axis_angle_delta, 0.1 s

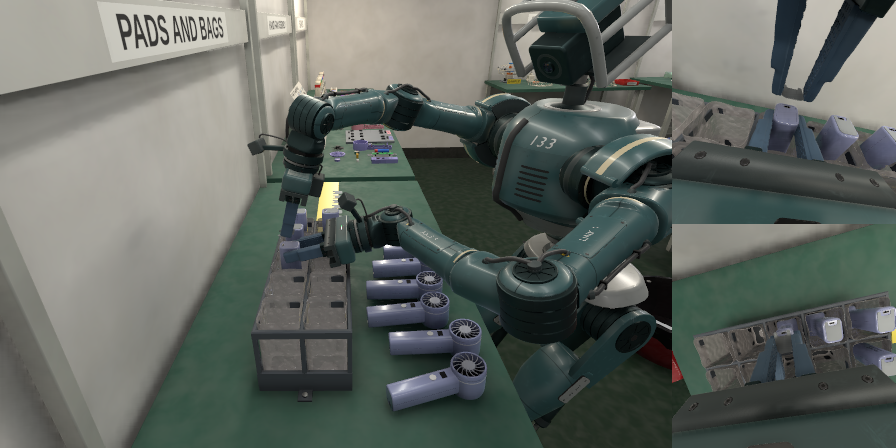R 606 51 1011, 25 -4 -97, -17 -98 0, 22. L 603 51 957, 95 -17 -25, -18 -98 0, 29. Base. Camera 620 726 1351, -14 -88 -45, -99 16 -2

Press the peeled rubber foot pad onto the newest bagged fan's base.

right position: -0.3 0.0 -1.5; rotation: 0.49 -0.56 -0.67 0.1; gripper: 1.6
left position: 0.0 0.0 0.0; gripper: 2.0
base: 0.0 0.0 0.0
